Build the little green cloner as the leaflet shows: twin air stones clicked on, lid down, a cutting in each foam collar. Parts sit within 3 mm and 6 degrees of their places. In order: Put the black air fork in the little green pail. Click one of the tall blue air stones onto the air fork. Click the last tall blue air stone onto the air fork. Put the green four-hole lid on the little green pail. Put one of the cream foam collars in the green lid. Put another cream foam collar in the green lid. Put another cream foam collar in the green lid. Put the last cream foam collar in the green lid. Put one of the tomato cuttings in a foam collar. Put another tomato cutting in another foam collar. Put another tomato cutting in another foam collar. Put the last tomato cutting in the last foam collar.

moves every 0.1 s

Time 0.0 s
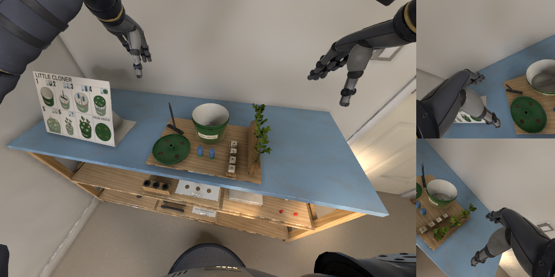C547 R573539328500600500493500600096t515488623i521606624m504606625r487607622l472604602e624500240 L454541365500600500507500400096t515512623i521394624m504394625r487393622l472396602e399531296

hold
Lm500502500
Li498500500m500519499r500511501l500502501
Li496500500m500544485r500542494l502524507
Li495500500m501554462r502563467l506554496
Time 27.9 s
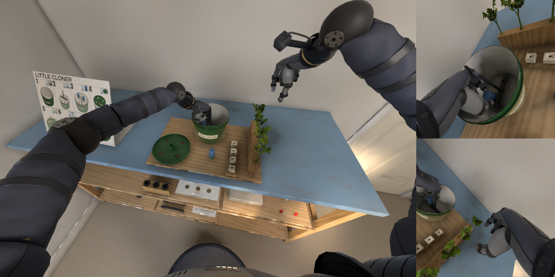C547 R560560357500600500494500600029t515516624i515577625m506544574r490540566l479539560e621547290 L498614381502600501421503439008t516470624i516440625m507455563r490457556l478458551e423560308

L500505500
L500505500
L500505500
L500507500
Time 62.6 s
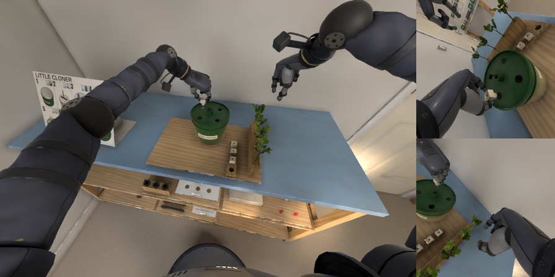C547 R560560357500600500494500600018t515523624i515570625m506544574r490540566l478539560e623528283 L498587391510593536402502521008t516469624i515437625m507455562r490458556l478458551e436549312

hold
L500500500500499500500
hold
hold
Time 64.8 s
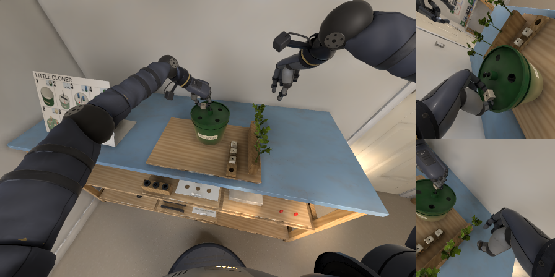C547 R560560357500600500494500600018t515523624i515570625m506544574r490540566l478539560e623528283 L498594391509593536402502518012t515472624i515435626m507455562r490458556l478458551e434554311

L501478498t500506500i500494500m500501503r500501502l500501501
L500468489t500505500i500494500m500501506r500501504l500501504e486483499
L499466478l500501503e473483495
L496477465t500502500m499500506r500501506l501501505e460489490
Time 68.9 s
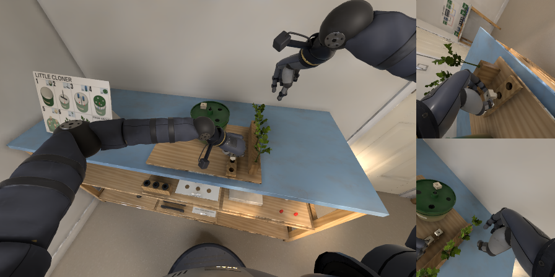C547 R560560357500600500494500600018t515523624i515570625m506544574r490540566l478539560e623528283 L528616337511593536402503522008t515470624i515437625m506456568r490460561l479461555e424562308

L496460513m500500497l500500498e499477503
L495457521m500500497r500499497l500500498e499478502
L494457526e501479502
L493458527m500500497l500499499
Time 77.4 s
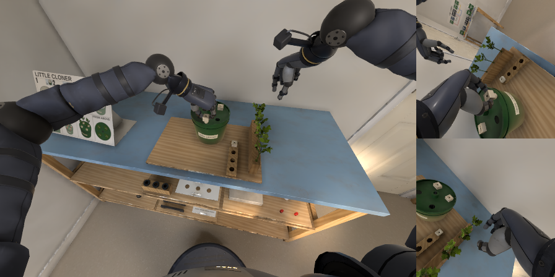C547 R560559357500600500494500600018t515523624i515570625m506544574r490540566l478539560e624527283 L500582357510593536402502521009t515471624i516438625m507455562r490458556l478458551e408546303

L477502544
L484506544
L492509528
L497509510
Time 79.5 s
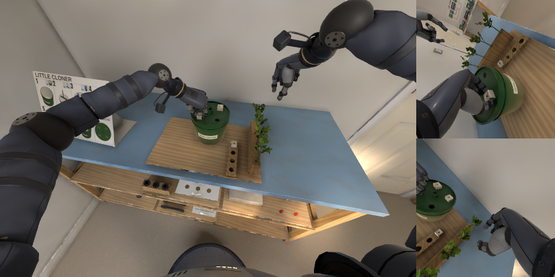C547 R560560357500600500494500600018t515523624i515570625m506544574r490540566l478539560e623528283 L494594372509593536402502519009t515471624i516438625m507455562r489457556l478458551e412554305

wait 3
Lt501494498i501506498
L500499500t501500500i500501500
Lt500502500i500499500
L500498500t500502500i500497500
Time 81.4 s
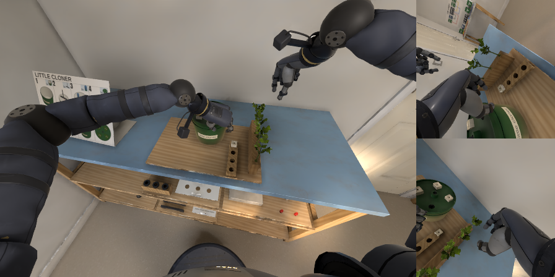C547 R560559357500600500494500600018t515523624i515570625m506544574r490540566l478539560e623527283 L517596349510591541402502519022t515479624i516428626m506456574r490459565l479461560e413550306

L532538514501501499500r500501501e533519511
L531537517502501499500
L529538518
L527539516502500500500
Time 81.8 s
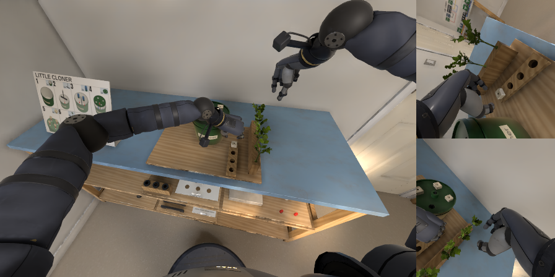C547 R560560357500600500494500600018t515523624i515570625m506544574r490540566l478539560e623528283 L529610355511590542402503520022t515479624i516428626m506456574r490460566l479461560e428559310

L516535510
L506530504502500499500
L500521501
L499512500
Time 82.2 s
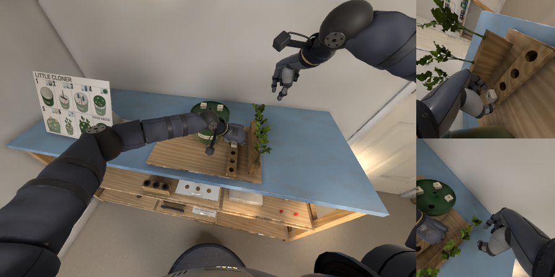C547 R560560357500600500494500600018t515523624i515570625m506544574r490540566l478539560e623528283 L533624357512589544402503520022t515479624i516428626m506456574r490460566l479461560e435567309

hold
L500501500
hold
L499500500
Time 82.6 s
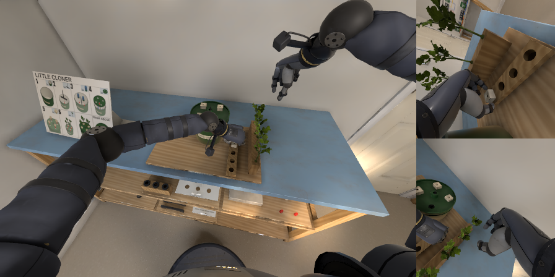C547 R560560357500600500494500600018t515523624i515570625m506544574r490540566l478539560e623528283 L533625357512589544402503520022t515479624i516428626m506456574r490460566l479461560e434568309

hold
hold
hold
L499500500t500496500i500505500
Lt500495500
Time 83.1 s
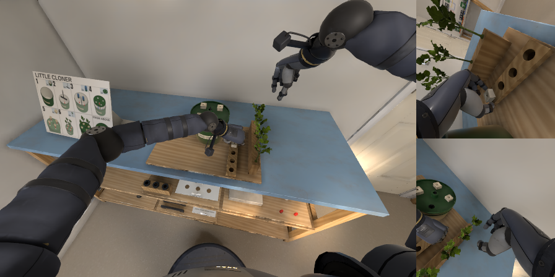C547 R560560357500600500494500600018t515523624i515570625m506544574r490540566l478539560e623528283 L533625358512589544402503520018t515477624i516430626m506456574r490460566l479461560e434568309

L499500500i500506500
Lt500496500i500506500
Lt500496500i500506500
Li499501499
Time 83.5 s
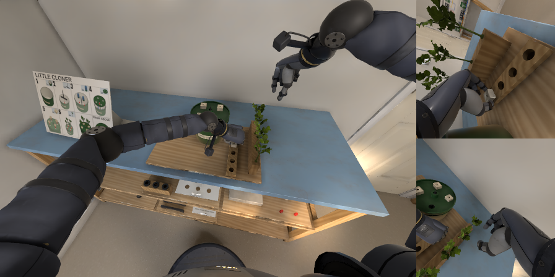C547 R560560357500600500494500600018t515523624i515570625m506544574r490540566l478539560e623528283 L533625358512589544402503520012t515473624i516435626m506456574r490460566l479461560e434568309

Li500505499
L499499500t500493498i501510497m500500498r500500498l500500498
L500492500t501489497i502514496m500500497r500500497e499491502
L500482500t501488497i502514496m500500497l501500497
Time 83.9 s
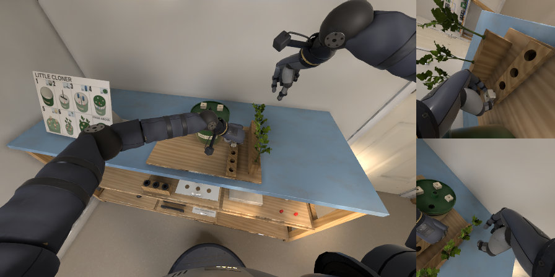C547 R560560357500600500494500600018t515523624i515570625m506544574r490540566l478539560e623528283 L533622358512589544402503520010t515472624i515438625m506456572r490460564l478461558e434567309

L499471500t501487496m500500497r500500497
L497462500m500500497r500500497l501499497
L491455497m500500497
L484453493t500489497m500500497r500499497l500500498
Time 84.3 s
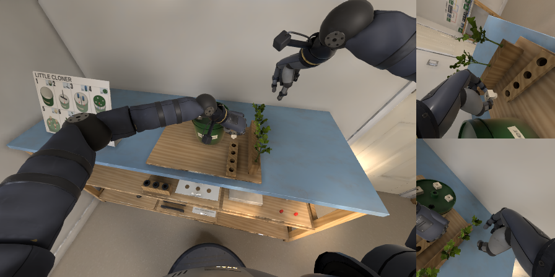C547 R560560357500600500494500600018t515523624i515570625m506544574r490540566l478539560e623528283 L530605357512589544402503520008t516470624i515438625m506456568r490460561l479460555e430559310

L476458484m500500497l500500498e472472496
L470464476
L467466476m500500497r500499498l500499498
L469467484
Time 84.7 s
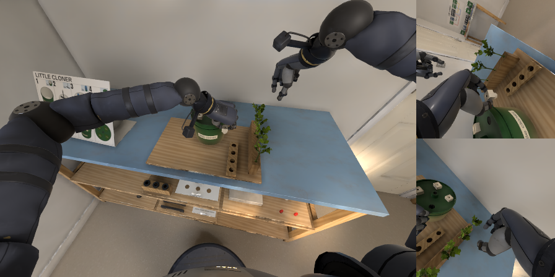C547 R560560357500600500494500600018t515523624i515570625m506544574r490540566l478539560e623528283 L517589348512589545402503520008t515471624i515438625m506456565r490459558l478459553e416548307

L480473510
L492482536499501501500t501489497m500499498r500499499l500499499
L498494549
L500505546e523507509
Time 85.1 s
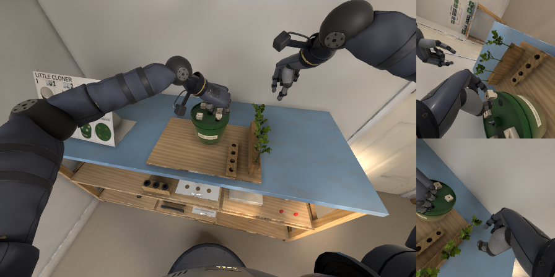C547 R560560357500600500494500600018t515523624i515570625m506544574r490540566l478539560e623528283 L513583363512589544402502521009t515471624i515438625m506455563r490458557l478458551e417547307

L498511528r500499499e514507505
L496511510e503505501
L497507501
hold
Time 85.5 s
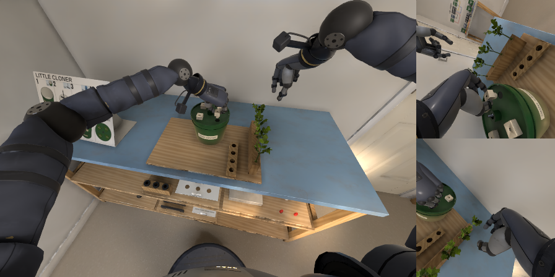C547 R560560357500600500494500600018t515523624i515570625m506544574r490540566l478539560e624528283 L513587368512589544402502521009t515471624i515438625m506455562r490457556l478458551e421550309

hold
hold
hold
hold
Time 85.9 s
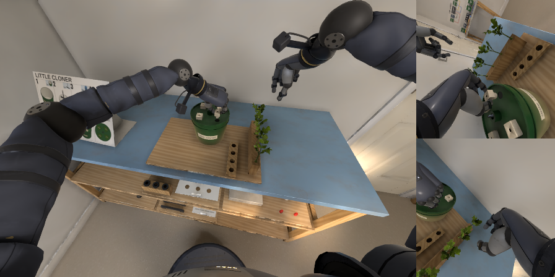C547 R560560357500600500494500600018t515523624i515570625m506544574r490540566l478539560e623528283 L513587368512589544402502521009t515471624i515438625m506455562r490457556l478458551e420550308

hold
hold
L500502499500498500500
L500505498500497500500
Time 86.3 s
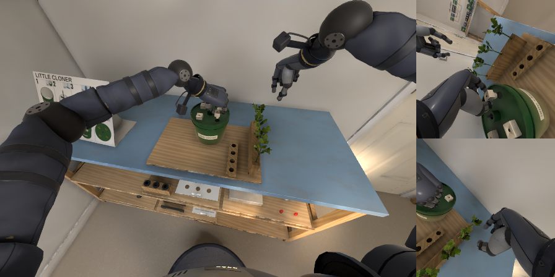C547 R560560357500600500494500600018t515523624i515570625m506544574r490540566l478539560e623528283 L513588367511589544402502519009t515471624i515438625m506455562r490457556l478458551e420550308

L500508498500497500500
L500511499
L500512499500499500500
L500511499
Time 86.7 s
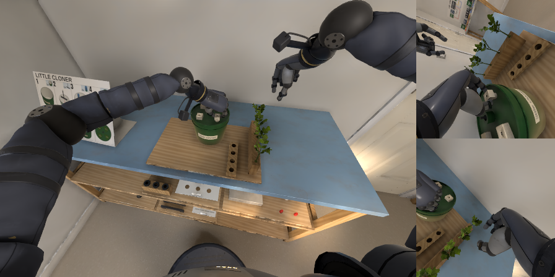C547 R560560357500600500494500600018t515523624i515570625m506544574r490540566l478539560e623528283 L513592367510589544401502517009t515471624i515438625m506455562r490457556l478458551e420551308

L500508500
L500506500
hold
L500501499
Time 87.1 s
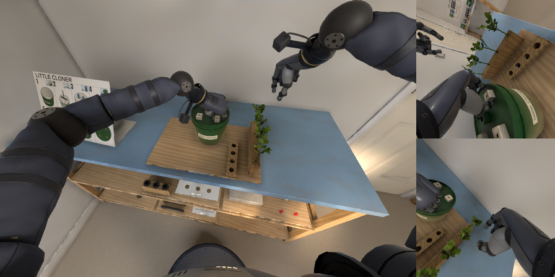C547 R560560357500600500494500600018t515523624i515570625m506544574r490540566l478539560e623528283 L513595367510589544401502517009t515471624i515438625m506455562r490457556l478458551e420553308

hold
hold
hold
Rt500499500i499502500
Rt500492502i499511502
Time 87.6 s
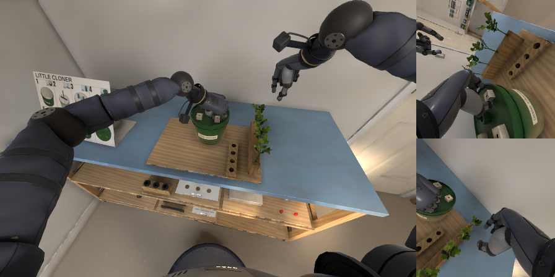C547 R560560357500600500494500600018t515523624i515570625m506544574r490540566l478539560e623528283 L513595367510589544401502517009t515471624i515438625m506455562r490457556l478458551e420553308

Rt500479502i499522502
Rt500473500i500529499
Rt501474497i501523496
hold
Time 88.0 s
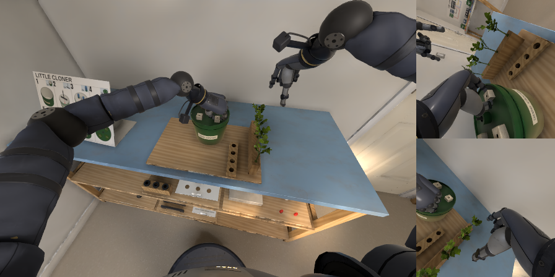C547 R560560357500600500494500600066t515492624i515603625m506544574r490540566l478539560e623528283 L513595367510589544401502517009t515471624i515438625m506455562r490457556l478458551e420553308

Rt500492498
hold
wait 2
Re500503501
Re500511504
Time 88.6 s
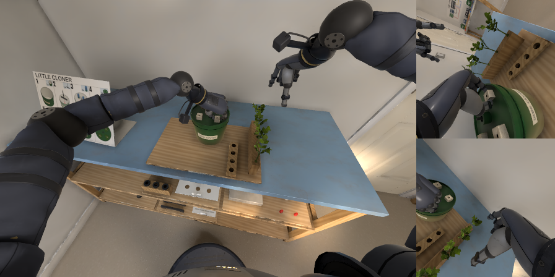C547 R560560357500600500494500600072t515488623i515605624m506544574r490540566l478539560e623528283 L513595367510589544401502517009t515471624i515438625m506455562r490457556l478458551e420553308

Re500516506
Re500516506
Re499517507
Re498516507 L500500500
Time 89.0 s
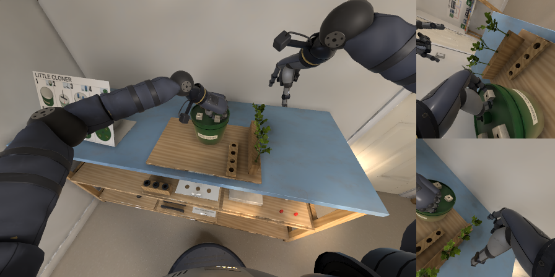C547 R560560357500600500494500600072t515488623i515605624m506544574r490540566l478539560e623535286 L513594367510589544401502517009t515471624i515438625m506455562r490457556l478458551e420553308

Re498514506
hold
hold
hold
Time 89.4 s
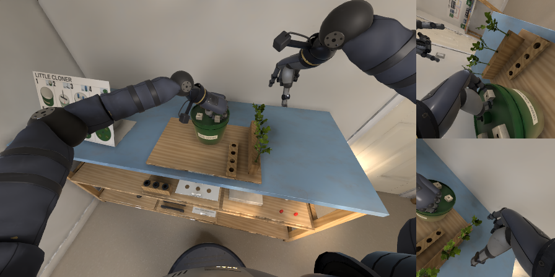C547 R560560357500600500494500600072t515488623i515605624m506544574r490540566l478539560e623539287 L513594367510589544401502517009t515471624i515438625m506455562r490457556l478458551e420553308

Rt500509501i500496501 Lt501492498i501508498
Rt500516501i500489502 L500499500t500498500i500502500
Rt500515499i500485500 Lt500501500i500499500
Rt500511493i500487495 Lt500502500i500498500
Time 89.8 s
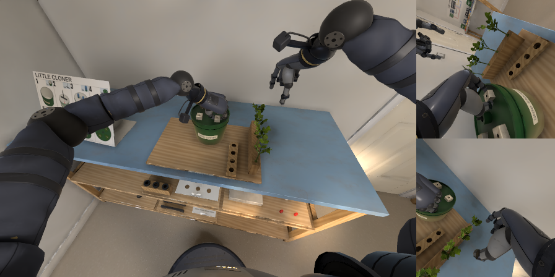C547 R560560357500600500494500600048t515504623i515591625m506544574r490540566l478539560e623539287 L513594367510589544401502517012t515472624i515436626m506455562r490457556l478458551e420553308

Rt501512486i500488488 Lt500503500i500497500
Rt501510485i501489484 L500498499t500504500i500496500m500500501
Rt501511489i501490488 L500494499t500507500i500493499m500500502r500502503l500500503
Rt501511495i501490494 L499489500t500504500m500501507r500502506l501502505
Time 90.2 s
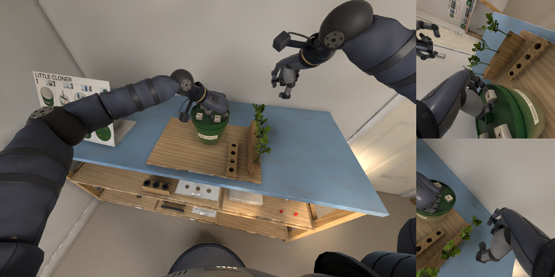C547 R560560357500600500494500600026t517518607i516576608m506544574r490540566l478539560e623539287 L513593367510589544401502517020t515478624i515430625m506455564r490459558l478458553e420552308

Rt501510498i501491499 L498482501i500496500m500500506r500502506l501503504
R501501500t501509499i502488500 L496477502499499499500m500500506r500500502l501502504
R507505502t500506500i500495500 L487479506496497496500m500501505r500500502
R515512503500500502500t500504500i500495500 L476484511492495492500m500501504r500500502e485501494
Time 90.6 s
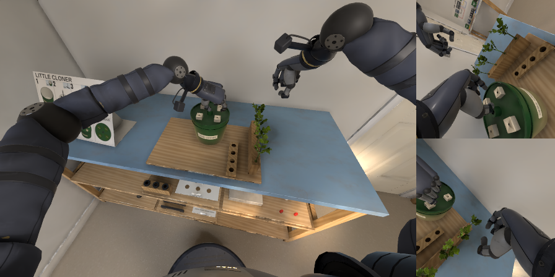C547 R562562358500600500494500600010t517529606i517565608m506544574r490540566l478539560e623539287 L509584369512590541401507514022t515479624i515427625m506456572r490459563l479461558e418549308

R525521506499500508500t500499500i500498499 L467491515490494489500m500500502l500500502e481508492
R532528508499499514500t500501498i501492497m500500498r500500498l501500498 L462496518489493488500m500500501r500500502e482512492
R537533509499499516500t500502500i500499500m499500500r500500501l501500500 L457503520488493488500r500500502
R536537510499499516500t500503499i500497499m499500500r500501500 L454507521489493488500
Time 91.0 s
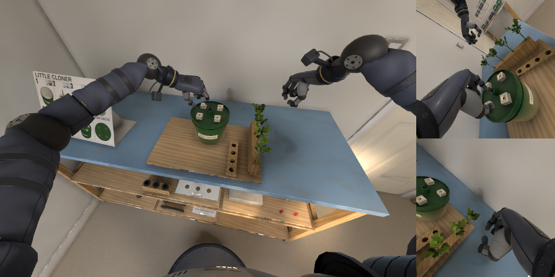C547 R575574361481598498493500600006t517531606i518560607m506544573r490540566l479539559e631546275 L492583376525593527403526501021t515479624i515427625m506457574r490460565l479461559e411554305

R528540514499499516500t501509497i501493497m500500498r500501498l500501498 L453512522489493489500
R518542518499499517500t500500501i499502501m500500501r500500501l500500501 L454516522489494489500
R505542521498499517500i499504502r500499501l500500501 L458524520489494489500
R493540523498499517500m500500502 L463530517490494490500
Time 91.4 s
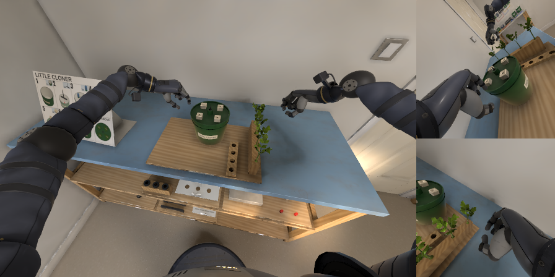C547 R580592369456590495490501600005t517532606i518561607m506544574r490540566l479539560e633552271 L473591385539591515410541486021t515479624i515427625m506457574r490460566l479461559e410562303

R482537524499499518500 L472528513492495492500
R476535524499500518500 L481521509495496495500
R475531522499500517500 L491511504497498498500
R477527519499499516500e482523520
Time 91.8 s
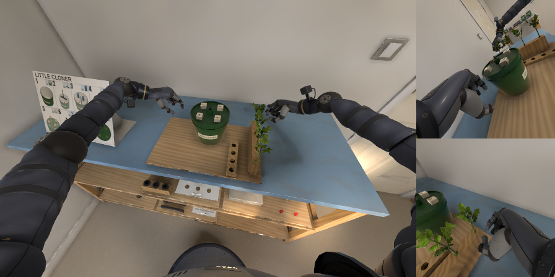C547 R569606379435575493489500599006t517531607i518562608m506544574r490540566l479539560e626562281 L467599388544589510414546479021t515479624i515427625m506457574r490460566l479461559e414567304

R481518513499499515500
R484509507499500513500
R483503502499500508500
R481500499
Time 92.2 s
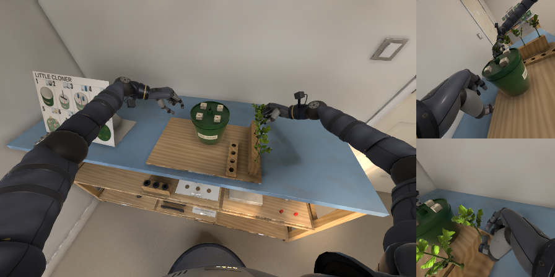C547 R561609382424564491488500599006t517531607i518562608m506544574r490540566l479539560e621570286 L467599388544589510413545479021t515479624i515427625m506457574r490460566l479461559e414567304

R483499498
R489500498
R495500499 L500500500
hold
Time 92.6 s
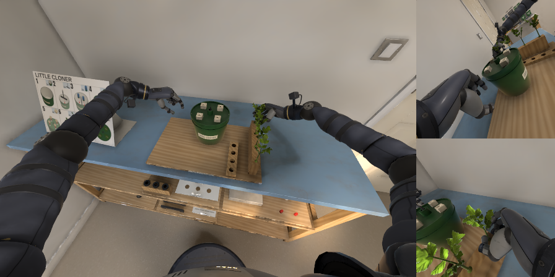C547 R557610382424564491488500599006t517531607i518562608m506544574r490540566l479539560e620570286 L467599388544589510413545479021t515479624i515427625m506457574r490460566l479461559e414567304

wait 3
Rt500505500i500495501
hold
R501499500i501495500
Ri501494499
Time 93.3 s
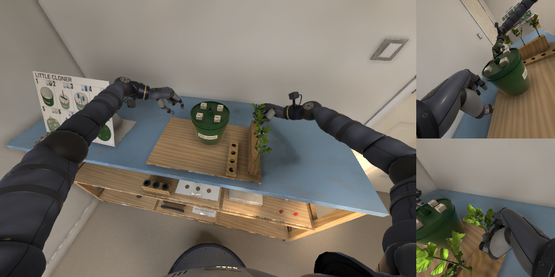C547 R557609382424564491488500599000t517536607i518557609m506543574r490540566l479539560e621570286 L467599388544589510413545479021t515479624i515427625m506457574r490460566l479461559e414567304

Rt500501500i501494499
Rt500501500
Rt500499499i500499499
Rt500501498i500498498m500500498r500501498l500500498
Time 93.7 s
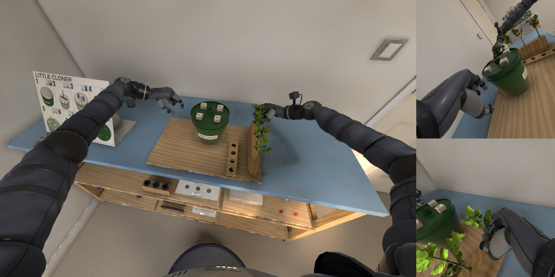C547 R558609382424564491488500599000t517536607i519553608m506543574r490540566l479539560e621570286 L467599388544589510413545479021t515479624i515427625m506457574r490460566l479461559e414567304

Rt501501498m500500497r500500497
Rt501503499i501497499m500500497r500500497l500500497
Ri500498500m500500497r500500497
Rm500500497l501501498
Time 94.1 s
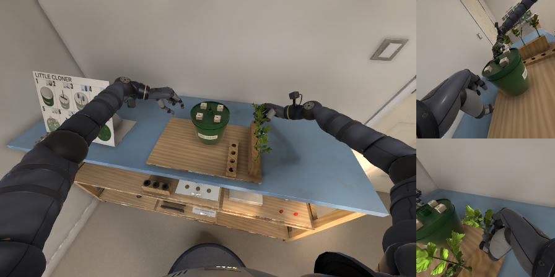C547 R558609382424564491488500599000t518536606i519552607m506544571r490540563l479539557e621570286 L467599388544589510413545479021t515479624i515427625m506457574r490460566l479461559e414567304

Ri500498499m500500497r500501498l501501498
R500496500r500501498l500501498
R500487500t500503499i501497499
R500476499
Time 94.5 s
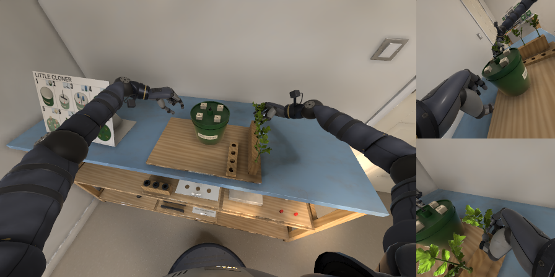C547 R558608382424564491488500599000t518537606i519552608m506544568r490541560l479540555e621569286 L467599388544589510413545479021t515479624i515427625m506457574r490460566l479461559e414567304

R500467499
R499461500e505481499
R499459500e504480501
R496459500e502482502
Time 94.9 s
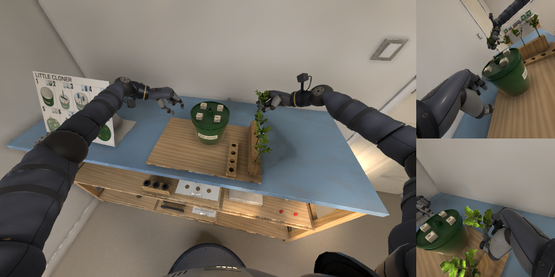C547 R557591382424564491488500599000t517537606i520552608m506544568r490541560l478541554e623561286 L467599388544589510413545479021t515479624i515427625m506457574r490460566l479461559e414567304

R491461501
R482462503
R471465504
R461471506
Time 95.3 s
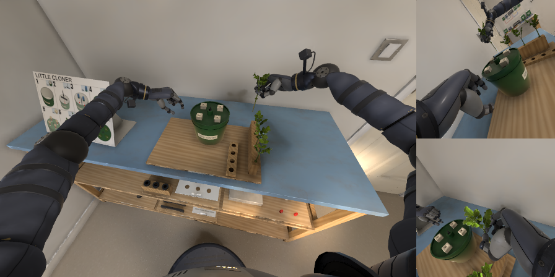C547 R550575383424564491488500599000t517537606i520552608m506544568r490541560l478541554e621555290 L467599388544589510413545479021t515479624i515427625m506457574r490460566l479461559e414567304

R455478507500502500500
R452484507500505500500e483484519
R451487507500508500500
R451490506501510500500
